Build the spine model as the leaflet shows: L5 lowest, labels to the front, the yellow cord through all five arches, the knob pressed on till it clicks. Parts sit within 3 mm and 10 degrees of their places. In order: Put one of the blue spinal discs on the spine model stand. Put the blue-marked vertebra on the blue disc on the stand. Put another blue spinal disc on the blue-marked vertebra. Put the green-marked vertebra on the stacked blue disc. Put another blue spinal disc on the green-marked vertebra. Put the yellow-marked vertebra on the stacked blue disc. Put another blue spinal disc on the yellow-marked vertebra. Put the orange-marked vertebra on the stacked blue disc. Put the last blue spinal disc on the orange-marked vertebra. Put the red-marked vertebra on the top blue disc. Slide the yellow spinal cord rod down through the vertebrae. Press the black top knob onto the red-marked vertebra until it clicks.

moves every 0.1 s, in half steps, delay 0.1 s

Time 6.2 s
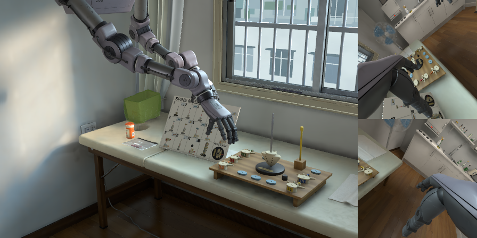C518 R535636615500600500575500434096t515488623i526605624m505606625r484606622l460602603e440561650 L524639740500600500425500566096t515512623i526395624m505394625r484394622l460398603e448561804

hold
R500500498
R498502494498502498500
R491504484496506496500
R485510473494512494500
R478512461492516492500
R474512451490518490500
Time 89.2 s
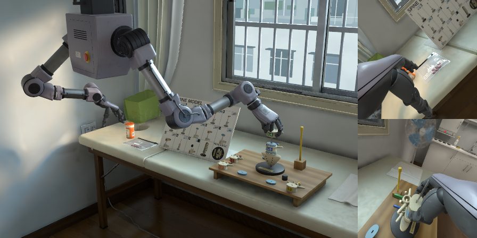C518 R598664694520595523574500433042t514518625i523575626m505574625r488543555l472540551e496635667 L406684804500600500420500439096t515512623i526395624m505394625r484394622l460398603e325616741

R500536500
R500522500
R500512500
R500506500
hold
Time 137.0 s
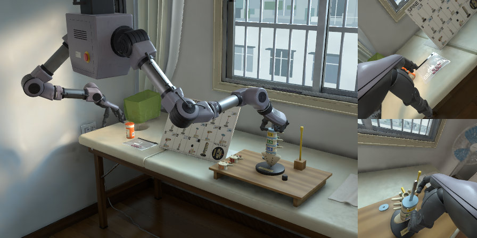C518 R600658688497593537600503501030t516516608i524577610m505544574r489540566l473538560e502619634 L406684804500600500420500439096t515512623i526395624m505394625r484394622l460398603e325616742

R505486457
R505486463
R504492474
R501496488
hold
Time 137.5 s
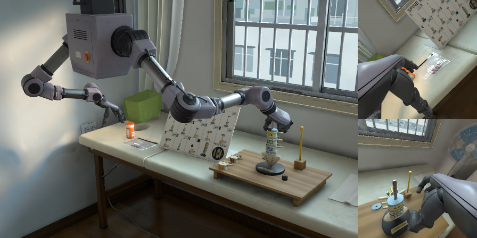C518 R601655680497593537600503501030t516516608i524577610m505544574r489540566l473538560e503612627 L406684804500600500420500439096t515512623i526395624m505394625r484394622l460398603e325616742

hold
hold
Rt500499501i500501501m500500501
Rt499496507i500507509m500501512
Rt499487514i501517514m500514535
Rt499477513i502522512m500537546
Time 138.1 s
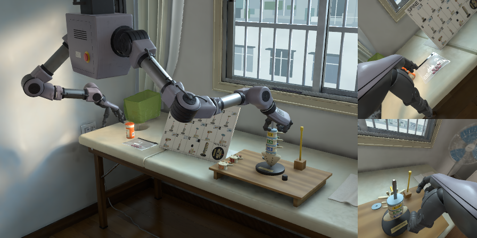C518 R601655680496593537600503501041t515510617i524587620m505545591r489540566l473538560e502612626 L406684804500600500420500439096t515512623i526395624m505394625r484394622l460398603e325616741

Rt500478506i501517505m500557535
Rm500546515
Rt501494499i500503499m500527502
hold
Rt500499500
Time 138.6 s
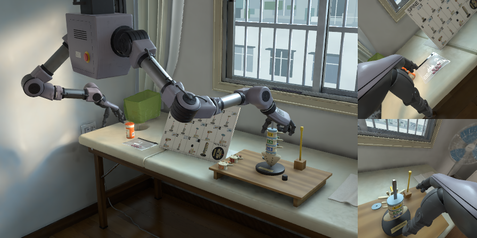C518 R601655680496593537600503501096t515488623i526603625m505605626r489540566l473538560e503612626 L406684804500600500420500439096t515512623i526395624m505394625r484394622l460398603e325616741

hold
R496502500t500507502i500499501m500499500
R480514504500502500500t500511502i500495501m500495500
R460530505500506500500t500512501i499492500m500492500
R440544507500514500500t500511500i499491500m500490500
R428552508500522500500t500509500i499491500m500489500
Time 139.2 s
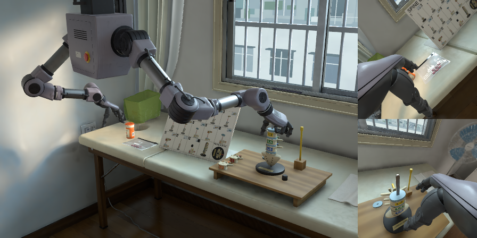C518 R595659680498593537600503497083t515500625i525596626m505600626r489540566l473538560e497614623 L406684804500600500420500439096t515512623i526395624m505394625r484394622l460398603e325616741

R421552510500526498500t500509500i499490500m500489500
R419550514500528498500t500505500i499491500m500489500
R419546520500528498500t500503500i500497500m500495500
R418542527500528500500t500499500i500501500m500500499
R418540531500528500500t500509499i500496499m500496499r500500499l500500499
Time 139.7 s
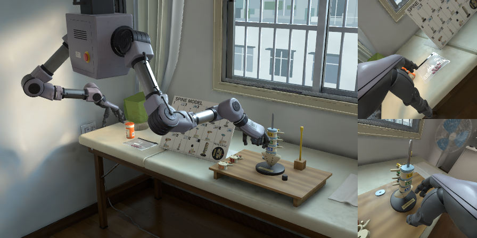C518 R574673684509593536596502472061t515509625i524585626m505585626r489540566l473538560e475629627 L406684804500600500421500439096t515512623i526395624m505394625r484394622l460398603e325616741

R418540533498528498500t500499500i500500499m500498500r500500501l500499500
R417540537500528498500t500504500i500498500m500497500r500500501
R419540537500526500500t500497500i500501500m500500501
R428540530500524500500
R438542525500522498500l500501500
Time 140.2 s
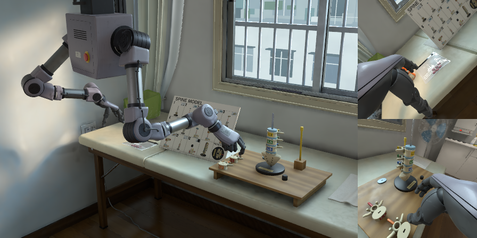C518 R552683693519593532586501448056t515512625i524583625m505583625r489540566l473537560e449642650 L406684804500600500421500439096t515512623i526395624m505394625r484394622l460398603e325616741

R453540518500516498500
R467536513500512500500
R484526505
R492518503
hold
